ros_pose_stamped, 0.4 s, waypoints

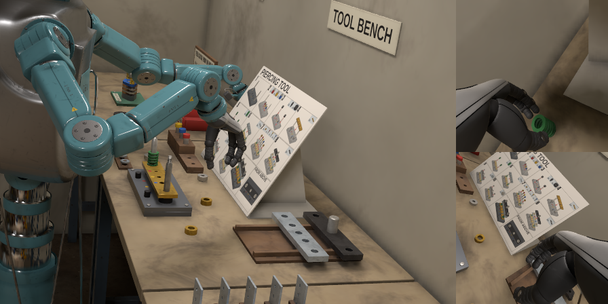R 481 -251 998, 0 0 -100, 79 61 0, 45, tips 15 17 124, 24 77 125, 6 77 125. L 652 426 864, 0 0 -100, -99 11 0, 33, tips 15 -22 124, 24 -71 125, 7 -71 125. Base. Camera 325 -1789 1520, 10 95 -31, 99 -7 12
right_pose: {position: {x: 0.4811, y: -0.2514, z: 0.9976}, orientation: {x: -0.442, y: -0.897, z: 0.000, w: 0.002}}
right_gripper: {position: 0.0446}
right_thumb: {thumb_x: 0.0153, thumb_y: 0.0170, thumb_z: 0.1244}
right_index: {index_x: 0.0236, index_y: 0.0766, index_z: 0.1254}
right_middle: {middle_x: 0.0062, middle_y: 0.0768, middle_z: 0.1251}
left_pose: {position: {x: 0.6516, y: 0.4260, z: 0.8641}, orientation: {x: 0.668, y: -0.744, z: 0.000, w: 0.001}}
left_gripper: {position: 0.0335}
left_thumb: {thumb_x: 0.0155, thumb_y: -0.0225, thumb_z: 0.1243}
left_index: {index_x: 0.0236, index_y: -0.0705, index_z: 0.1254}
left_middle: {middle_x: 0.0068, middle_y: -0.0713, middle_z: 0.1254}
base: {forward: 0.0000, left: 0.0000, turn_left: 0.000}

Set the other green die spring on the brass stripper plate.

right_pose: {position: {x: 0.4811, y: -0.2513, z: 0.9974}, orientation: {x: -0.442, y: -0.897, z: 0.000, w: 0.002}}
right_gripper: {position: 0.0451}
right_thumb: {thumb_x: 0.0154, thumb_y: 0.0167, thumb_z: 0.1244}
right_index: {index_x: 0.0236, index_y: 0.0767, index_z: 0.1255}
right_middle: {middle_x: 0.0062, middle_y: 0.0763, middle_z: 0.1247}
left_pose: {position: {x: 0.6523, y: 0.4244, z: 0.8509}, orientation: {x: 0.668, y: -0.744, z: 0.000, w: 0.000}}
left_gripper: {position: 0.0205}
left_thumb: {thumb_x: 0.0154, thumb_y: -0.0285, thumb_z: 0.1244}
left_index: {index_x: 0.0236, index_y: -0.0627, index_z: 0.1254}
left_middle: {middle_x: 0.0068, middle_y: -0.0634, middle_z: 0.1254}
base: {forward: -0.0001, left: -0.0001, turn_left: 0.000}
